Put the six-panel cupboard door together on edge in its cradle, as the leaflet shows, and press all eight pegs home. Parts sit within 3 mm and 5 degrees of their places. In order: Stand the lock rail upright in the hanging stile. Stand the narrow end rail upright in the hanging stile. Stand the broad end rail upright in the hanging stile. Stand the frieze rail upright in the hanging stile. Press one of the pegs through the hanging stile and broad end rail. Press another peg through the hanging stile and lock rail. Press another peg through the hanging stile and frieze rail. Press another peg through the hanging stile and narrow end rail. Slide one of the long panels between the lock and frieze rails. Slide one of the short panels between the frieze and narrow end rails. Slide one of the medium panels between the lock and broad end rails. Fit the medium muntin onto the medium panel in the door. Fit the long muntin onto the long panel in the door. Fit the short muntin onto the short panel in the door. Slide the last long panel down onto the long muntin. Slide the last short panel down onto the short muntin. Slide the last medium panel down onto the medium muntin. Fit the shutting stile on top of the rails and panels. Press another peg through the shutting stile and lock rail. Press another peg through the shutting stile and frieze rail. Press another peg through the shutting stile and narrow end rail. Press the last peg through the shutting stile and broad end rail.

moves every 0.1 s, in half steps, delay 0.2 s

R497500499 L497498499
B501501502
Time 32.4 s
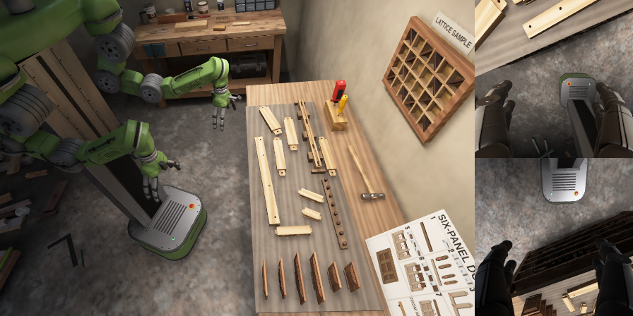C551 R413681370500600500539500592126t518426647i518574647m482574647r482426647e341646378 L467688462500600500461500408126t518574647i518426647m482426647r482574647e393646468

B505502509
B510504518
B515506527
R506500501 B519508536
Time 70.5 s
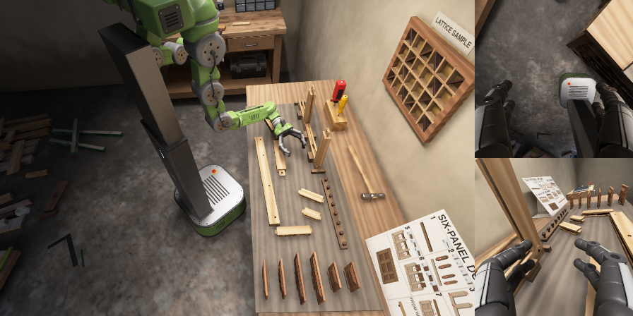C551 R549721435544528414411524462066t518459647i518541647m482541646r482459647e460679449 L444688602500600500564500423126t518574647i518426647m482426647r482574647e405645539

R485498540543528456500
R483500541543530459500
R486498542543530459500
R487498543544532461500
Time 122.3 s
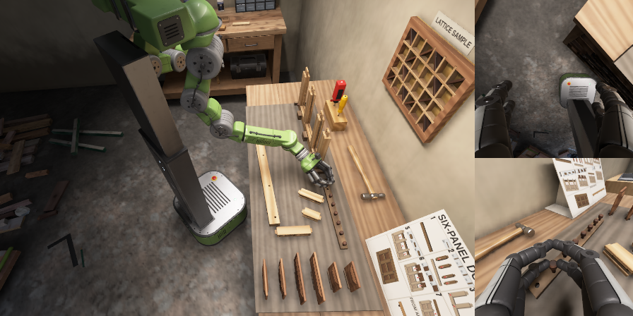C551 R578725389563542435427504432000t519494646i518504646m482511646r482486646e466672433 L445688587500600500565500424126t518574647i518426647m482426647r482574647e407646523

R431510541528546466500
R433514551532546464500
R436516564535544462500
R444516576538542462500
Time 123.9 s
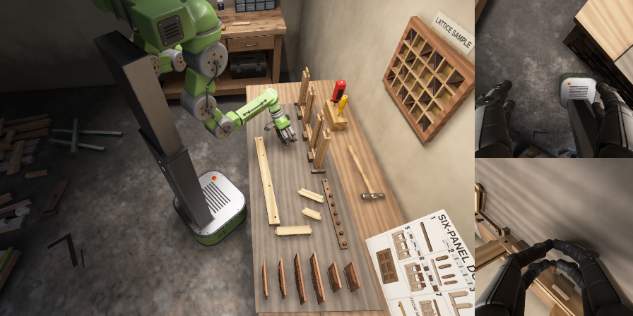C551 R545733460538584462468550580000t519494646i518504646m482511646r482486646e462674434 L445688587500600500565500424126t518574647i518426647m482426647r482574647e407646523

R512504591557530490500
R518506588547526492500
R524508584536518494500
R523510566524510497500
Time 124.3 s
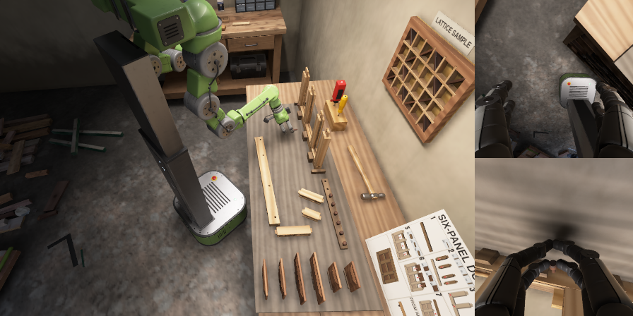C551 R548734481541591490492515599000t519494646i518504646m482511646r482486646e464675435 L445688587500600500565500424126t518574647i518426647m482426647r482574647e407646523

R518508543512504500500
R511504521
hold
R499498498502500499500
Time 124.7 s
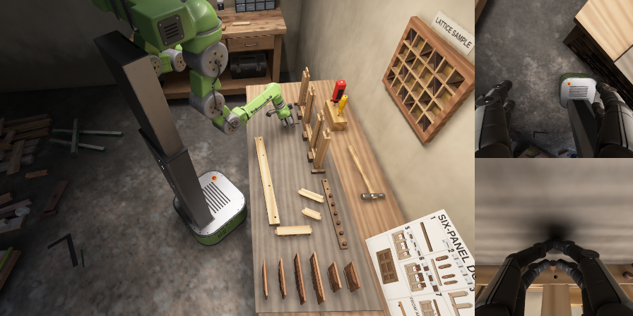C551 R553736494542591499499501600000t519494646i518504646m482511646r482486646e470676441 L445688587500600500565500424126t518574647i518426647m482426647r482574647e407646523

hold
hold
hold
R509498499
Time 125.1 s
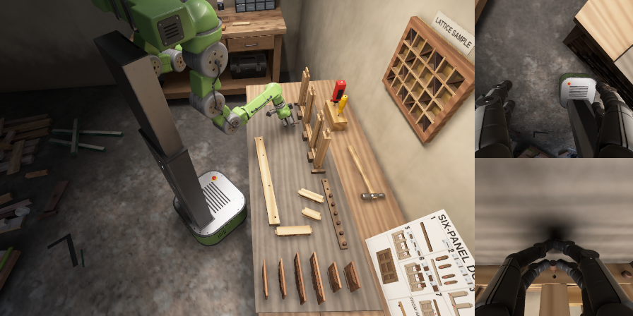C551 R553736494542591500499500600000t519494646i518504646m482511646r482486646e470676441 L444688587500600500565500424126t518574647i518426647m482426647r482574647e406646523

R518498498
R523500500
R525500498
R523498500
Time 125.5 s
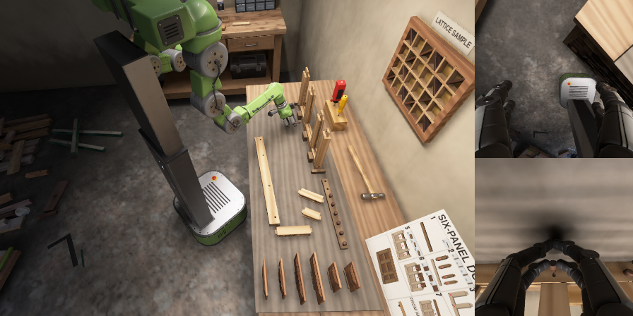C551 R555736494542591500499500600000t519494646i518504646m482511646r482486646e472676442 L445688587500600500565500424126t518574647i518426647m482426647r482574647e407646523

R521498499
R522498498
R525498498
R523498500
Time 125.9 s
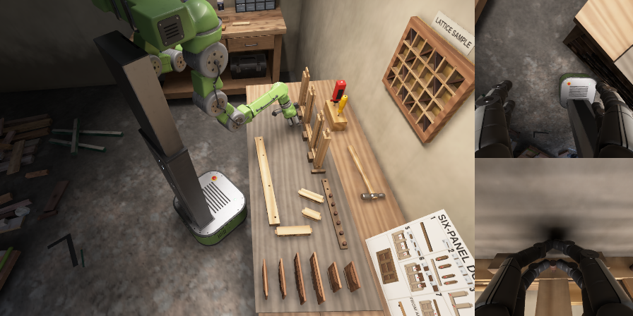C551 R561736494542591500499500600000t519494646i518504646m482511646r482486646e475675444 L445688587500600500565500424126t518574647i518426647m482426647r482574647e406646523

R518500498
R511498498
hold
R503498501
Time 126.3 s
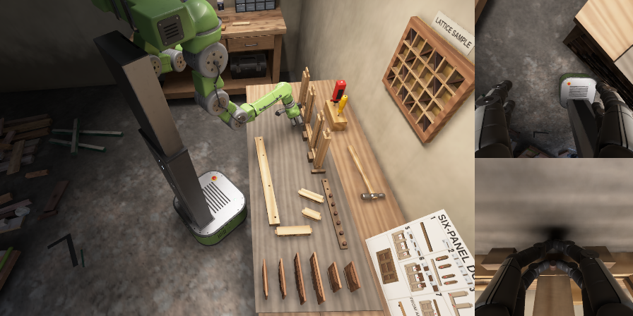C551 R565737494542591500499501600000t519494646i518504646m482511646r482486646e478674446 L444688587500600500565500424126t518574647i518426647m482426647r482574647e406646523

R499500498i500483491m500482492
R499500498t500506496i500490494m500488494r500514494
R499498498t500496499i500503498m500499498r500504498
Rt500489501i500513501m500506501r500497501
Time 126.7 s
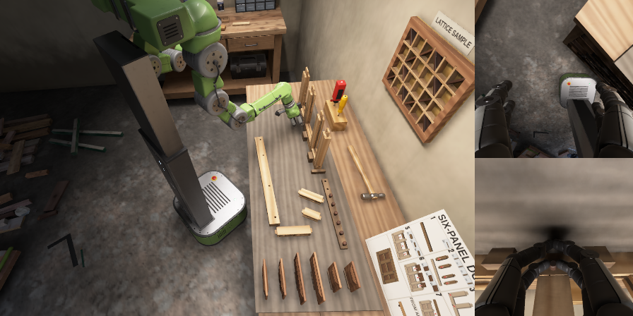C551 R565737494542591500499500600000t519494646i518504646m482511646r482486646e478674446 L445689587500600500565500424126t518574647i518426647m482426647r482574647e407646523

Ri500513502m500507501r500496501
Rr500496501
hold
Rt500499500i500502500m500501500
